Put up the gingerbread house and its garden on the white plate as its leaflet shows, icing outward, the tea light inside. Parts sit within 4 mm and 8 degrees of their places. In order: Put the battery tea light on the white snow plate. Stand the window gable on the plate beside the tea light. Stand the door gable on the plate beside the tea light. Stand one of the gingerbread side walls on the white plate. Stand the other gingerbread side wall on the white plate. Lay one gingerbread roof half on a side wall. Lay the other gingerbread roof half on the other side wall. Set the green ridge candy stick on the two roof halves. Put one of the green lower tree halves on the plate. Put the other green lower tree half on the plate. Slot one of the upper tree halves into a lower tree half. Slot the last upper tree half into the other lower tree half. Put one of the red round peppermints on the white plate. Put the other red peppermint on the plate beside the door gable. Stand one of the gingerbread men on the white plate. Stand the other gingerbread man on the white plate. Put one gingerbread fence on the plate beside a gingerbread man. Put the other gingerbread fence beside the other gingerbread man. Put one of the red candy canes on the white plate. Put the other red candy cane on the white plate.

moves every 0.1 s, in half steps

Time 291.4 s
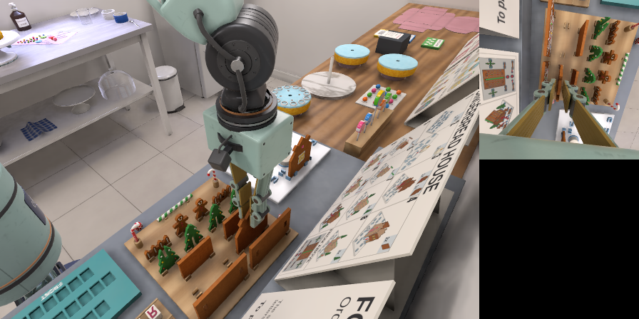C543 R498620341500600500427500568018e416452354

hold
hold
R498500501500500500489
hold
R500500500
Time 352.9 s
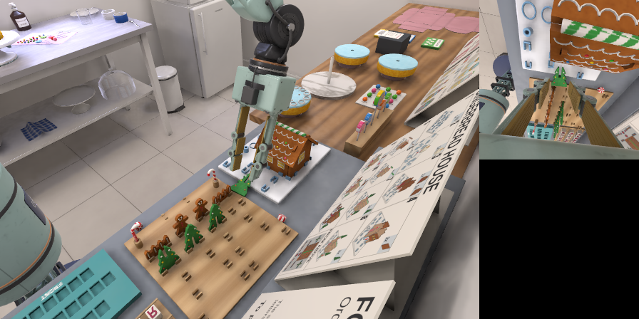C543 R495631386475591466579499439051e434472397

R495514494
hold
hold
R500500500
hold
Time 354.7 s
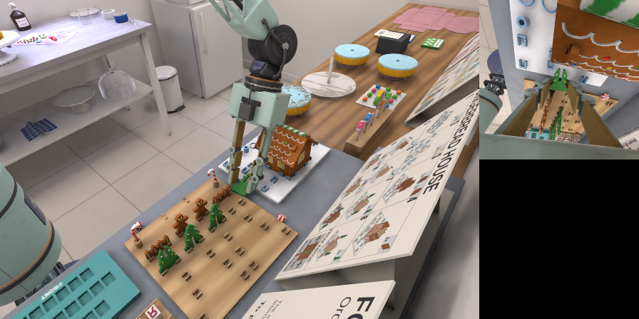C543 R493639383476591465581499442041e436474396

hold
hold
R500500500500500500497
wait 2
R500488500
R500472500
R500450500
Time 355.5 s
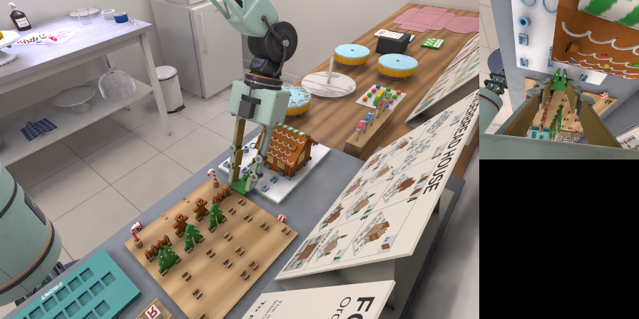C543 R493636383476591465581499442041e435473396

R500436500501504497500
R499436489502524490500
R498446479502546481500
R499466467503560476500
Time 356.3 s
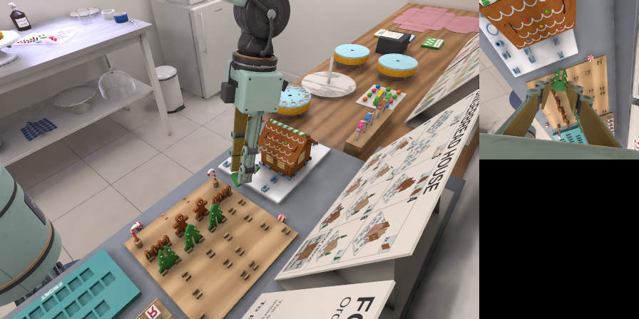C543 R493621374485597480529485406041e421456382

R500500473504560473500
R501502475503560471500
R501504475502560472500
R497506472502560472500
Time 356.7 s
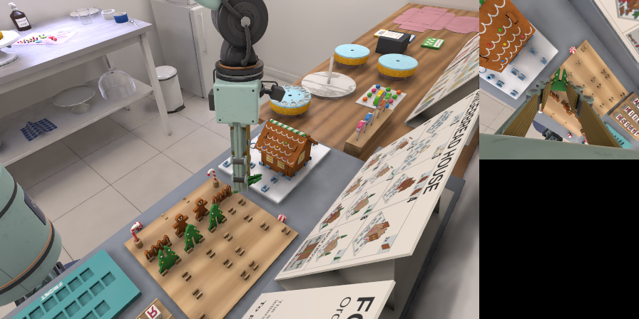C543 R493621369498599486482486403041e415451376

R500512469504560473500
R498522470504556473500
R499528471503554476500
R499538480502542481500
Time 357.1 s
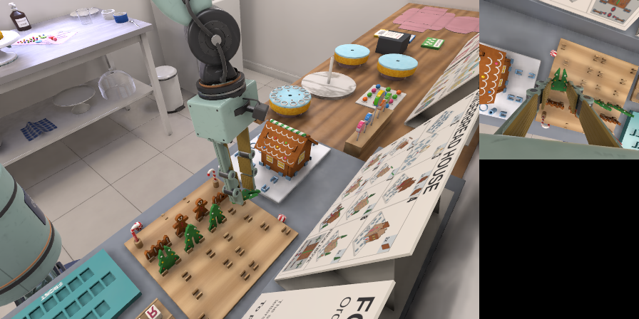C543 R493626362511599488441497419041e412448372

R499544489499524489500
R499542498499510494500
R501532502
R500518500
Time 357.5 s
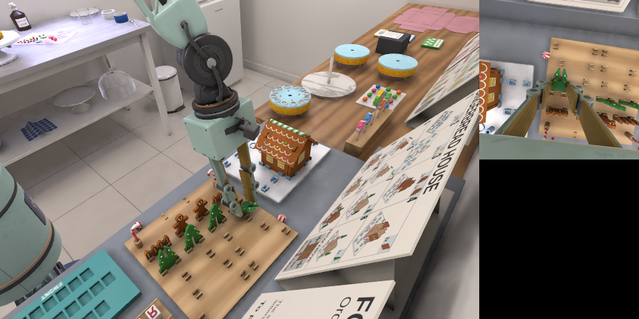C543 R493634361515598486432501427041e417452372

R500508500498500501500
hold
hold
hold
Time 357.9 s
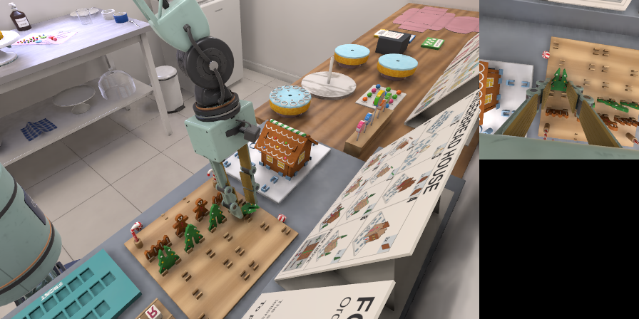C543 R493635361515598486432500427041e417453372

R497498504
R496496504504500503500
R494494505
R496496502504500504500
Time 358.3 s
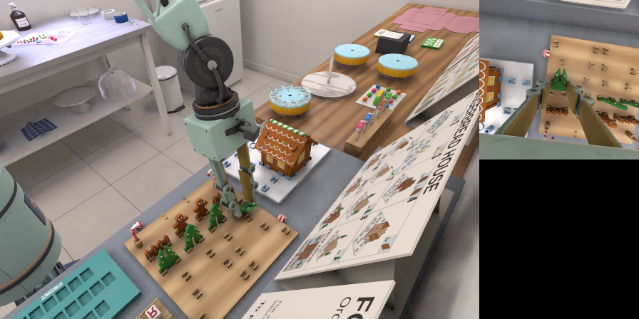C543 R492634362514598487432500427041e417452372

R497496504504500504500
R499498503504500504500
R497496504504500504500
R496496502504500504500
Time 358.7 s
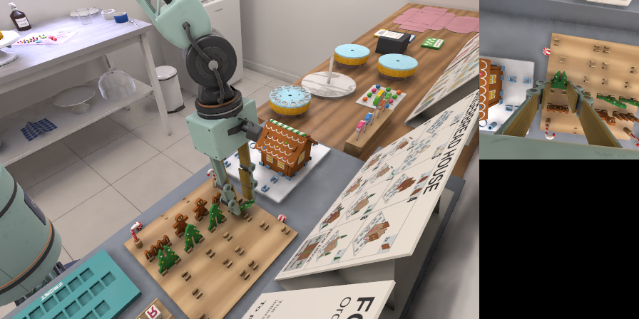C543 R492633362510599490432500427041e417452371

R496498502504500504500
R497498504504500503500
R497498504504500503500
R496498502504500504500
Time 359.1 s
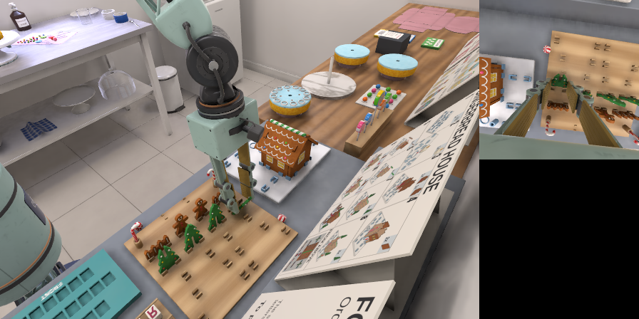C543 R491633363508599492432500427041e417452370

R496498502504500504500
R496498502504500504500
R496498504504500504500
R497500504504500504500
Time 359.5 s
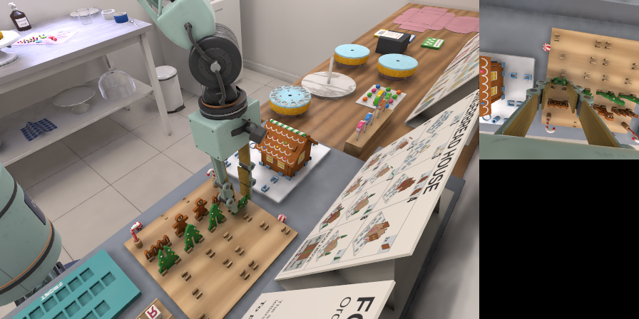C543 R490633363505600495432500427041e417452369

R497500504504500504500
R497500504504500504500
R496500504504500504500
R496500504504500504500
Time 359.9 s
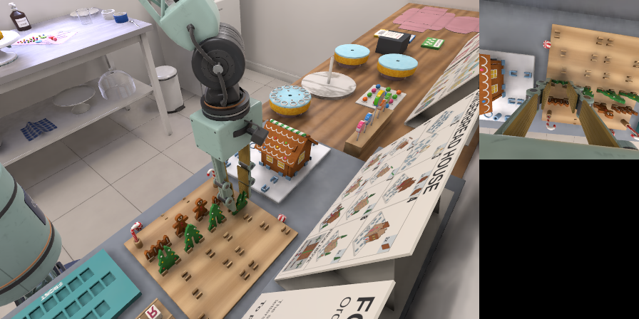C543 R490632364502600498432500427041e418453368

R496500502504500503500
R496500502504500504500
hold
R498500501
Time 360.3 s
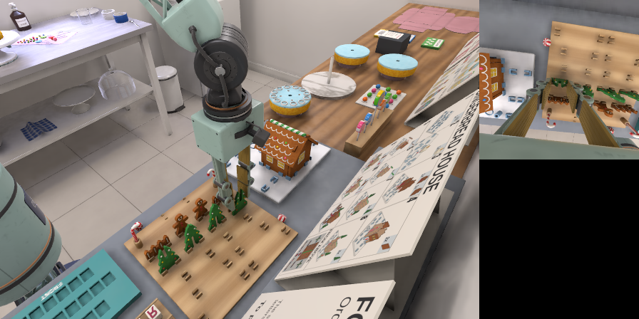C543 R489632364500600500432500427041e418453367

hold
hold
R500494500
R500486500
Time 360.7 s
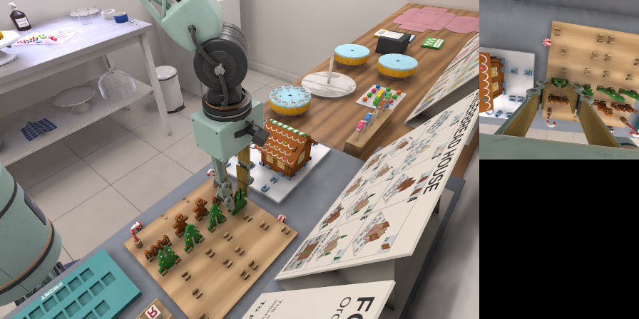C543 R489632365500600500432500427041e418453367

R497482504499500498500
R492486506498500496500
R489492510497500495500
R489498510496500496500
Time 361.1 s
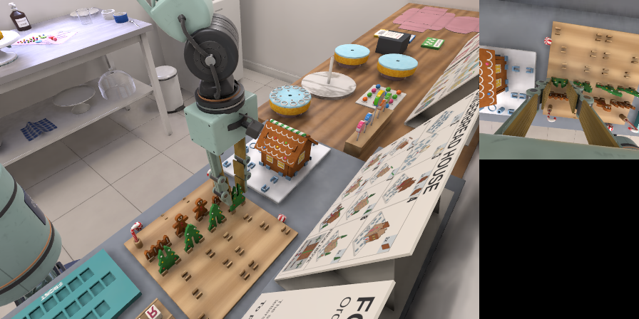C543 R487629366503600499432501427041e415450368

R493500508496500497500
hold
hold
hold
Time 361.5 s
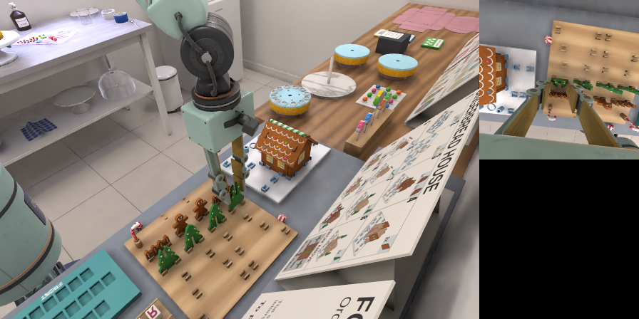C543 R487629367504600497432501427041e414449370

hold
hold
hold
R499502498
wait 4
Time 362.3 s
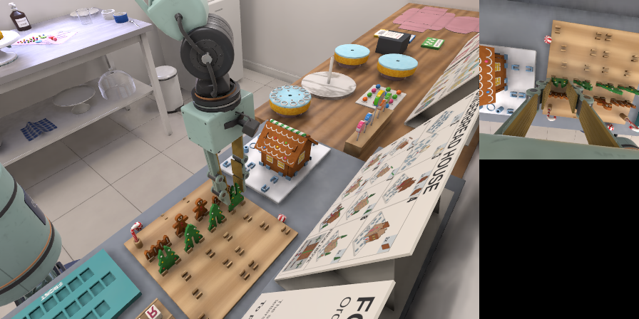C543 R486629366504600498432501427041e414450369

R502502499503500501500
R502506499504500503500
R502510499504500503500
R500510500
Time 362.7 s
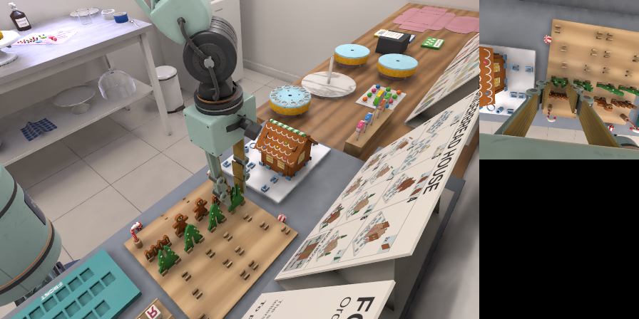C543 R487631366502600499432501427041e415451368

R500508500
R500508500
R500508500
R500508500
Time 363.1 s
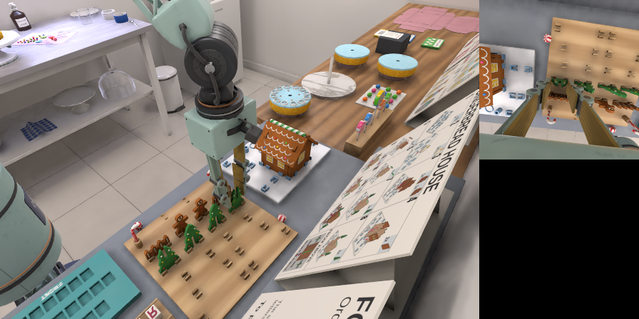C543 R487632366502600500432501427041e416452368

hold
hold
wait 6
R500500500500500500509
hold
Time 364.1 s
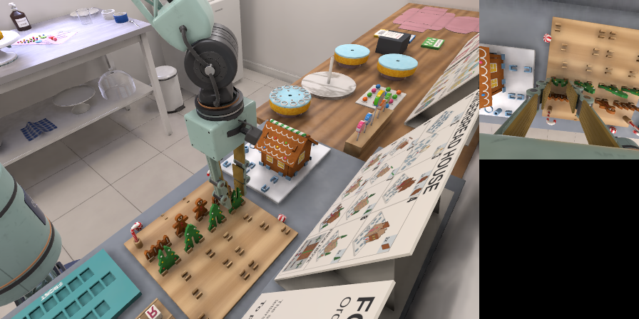C543 R487633366502600500432501427041e417452368

hold
hold
hold
hold
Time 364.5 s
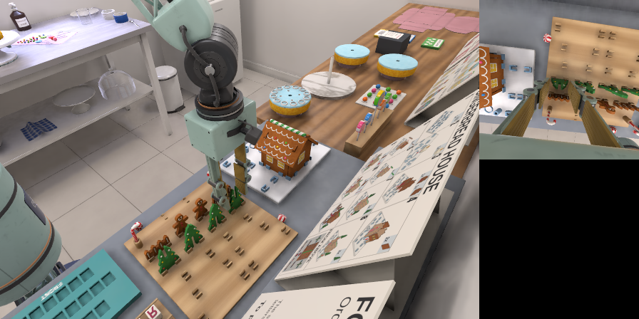C543 R487633366502600500432501427050e417452368

hold
hold
R498500501
hold
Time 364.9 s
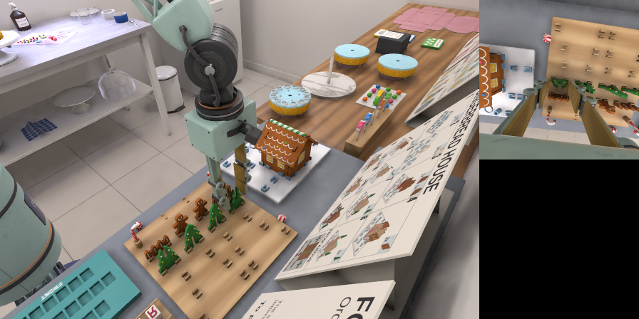C543 R487633366502600500432501427050e417452368

hold
hold
hold
hold
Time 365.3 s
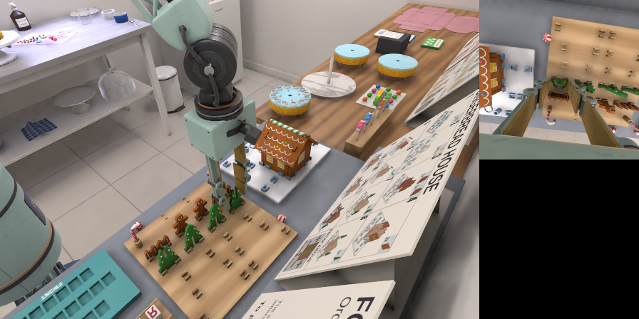C543 R487633366502600500432501427050e417452368

hold
hold
hold
hold
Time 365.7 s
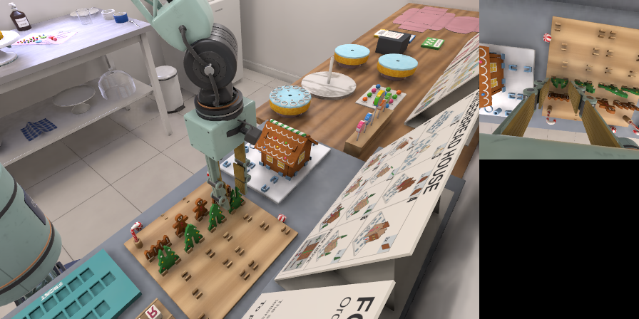C543 R487633366502600500432501427050e417452368

R504494498499500503500
R505488497497500504500
R509482495493500508500
R509480495490500512500
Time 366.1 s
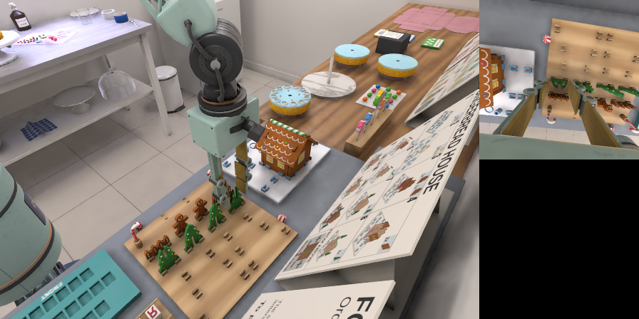C543 R487630366499600498432498427050e417452369

R509486495492500511500
R504494496494502510500
hold
hold
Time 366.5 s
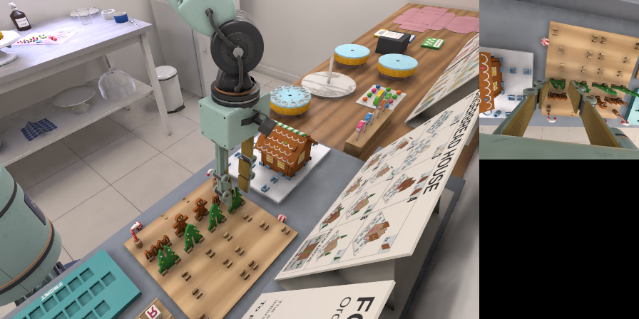C543 R489629365493600493431490428050e419454371

hold
R500500500499498498479
R500500500
R500498500500500500500
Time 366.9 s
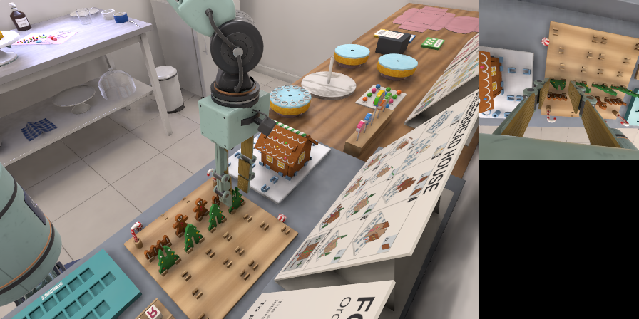C543 R489629365493600493432490427049e419454371

hold
hold
hold
hold
R500500500500500500497
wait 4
R500490500
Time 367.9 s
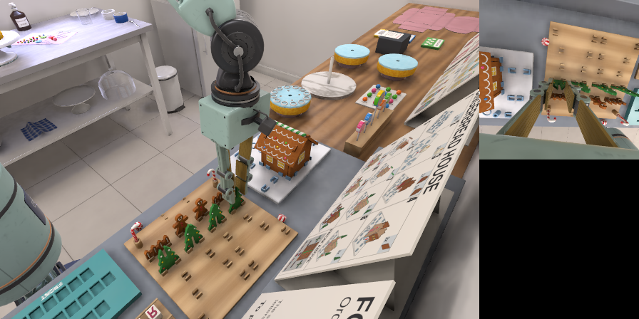C543 R489628365493600493432490428031e419454371

R500476500
R501458502
R506446508
R526430525498500501500
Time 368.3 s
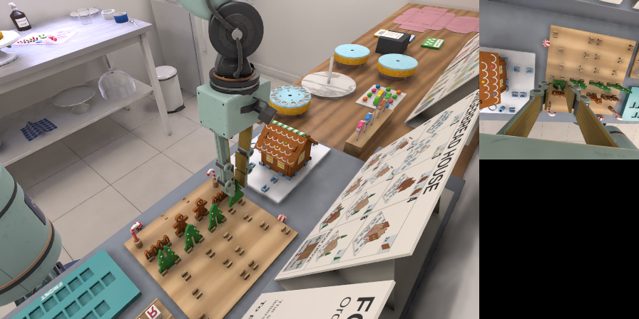C543 R489620366493600493432490428031e414450371

R544422543497500504500
R561426559
R570432568497498504500
R575440574497498504500
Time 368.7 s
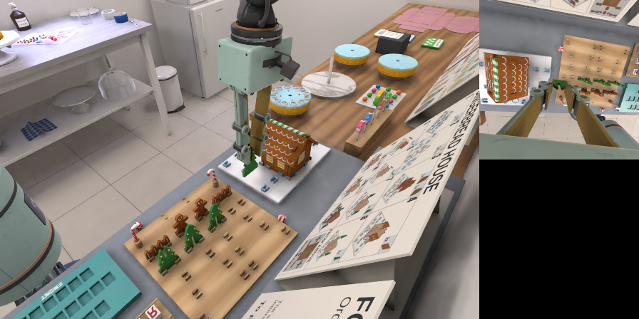C543 R501604377492599491432488427031e413449378

R579448577496500504500
R582458577496500504500
R584464583497498504500
R586474582496498502500
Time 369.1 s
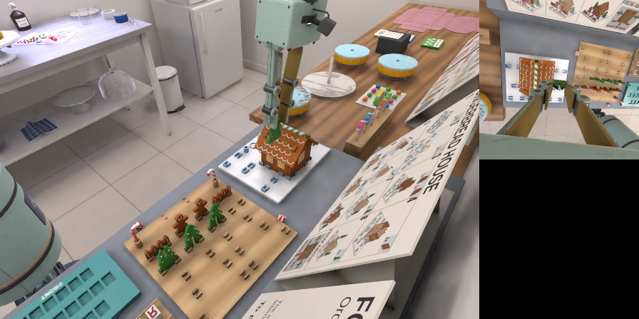C543 R517594393488599488433483427031e422458388

R586482582496498502500
R587498584496498502500
R586514582
R578540575498500501500
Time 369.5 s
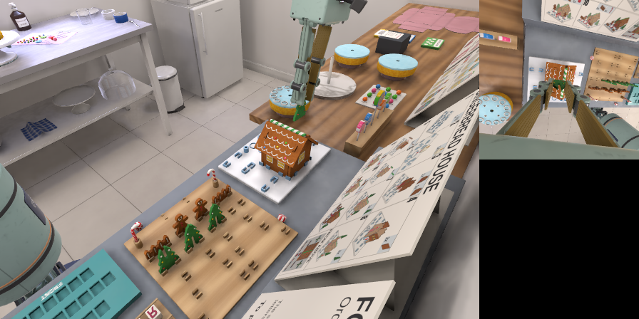C543 R535592411486598485434479427031e437476399

R564562564498500501500
R545588545
R526602525
R512602510501498497500
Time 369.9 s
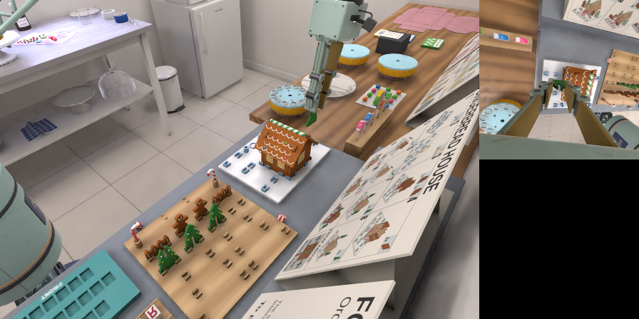C543 R545608421484597483435477428031e448495406

R504594504
R501568502
R500540500
R500518500
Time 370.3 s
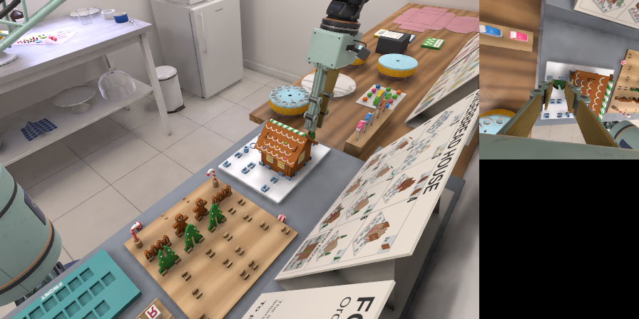C543 R545622421484597483435477427031e451501407

R500508500
hold
hold
hold
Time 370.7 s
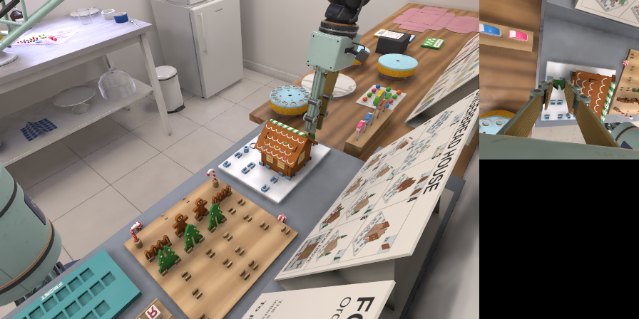C543 R545623421485597484435478427031e451500407

R500506500
R500510500
R500512500
R503510501
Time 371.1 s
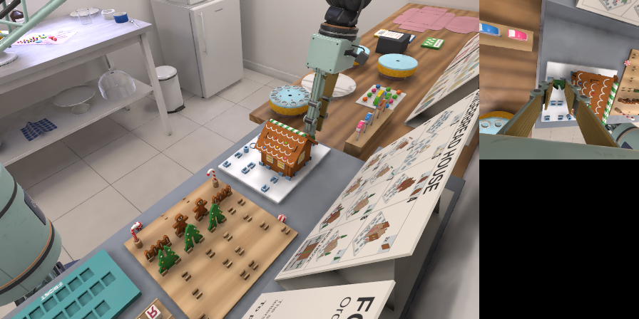C543 R545625421485597484435478427031e451501407

R501508502503500496500
R499508498507500492500
R495504494511500490500
R494504492512500489500
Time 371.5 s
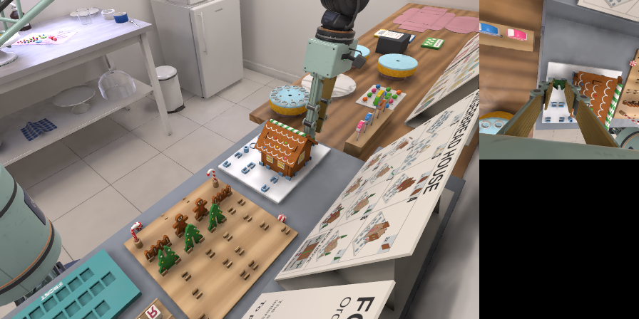C543 R545627421489599487434483426031e449497405

R494504492511500490500
R496502496
hold
hold
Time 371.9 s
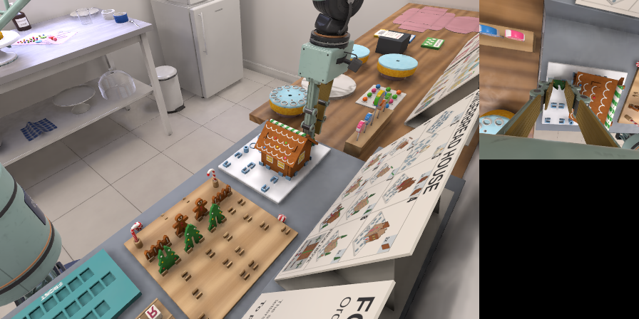C543 R544627420494599492434490426031e447491402

R500500500501500502505
hold
hold
hold
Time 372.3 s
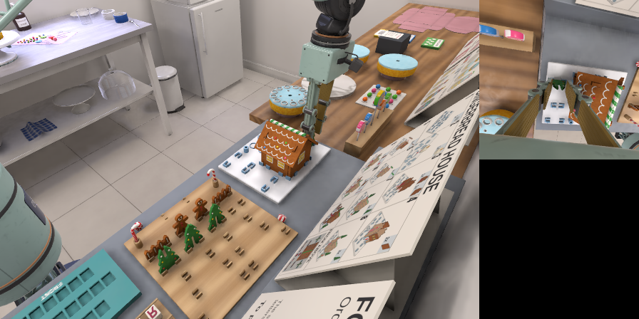C543 R544627420493599493434490426036e447492402

hold
hold
R501488502
R502472504
R503448505
